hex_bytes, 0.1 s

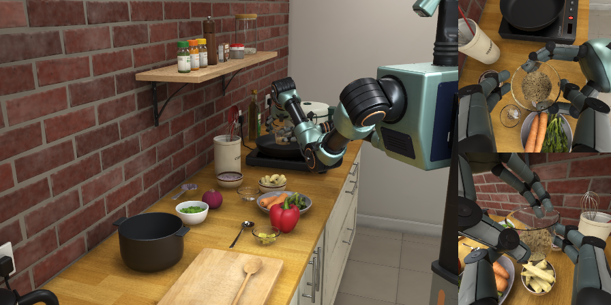R 206 487 1784, -99 14 -9, -9 0 100, 57, tips 0 -38 146, 12 37 147, -12 35 147. L 201 462 1784, 6 81 58, 96 11 -25, 78, tips 0 48 146, 12 -47 147, -12 -46 147. Camera 1615, -1 29 96, 100 2 0

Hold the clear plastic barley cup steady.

800800800800800800AB28008008008008008008008008007F98037FC8008008005E7800800800800800800800800800
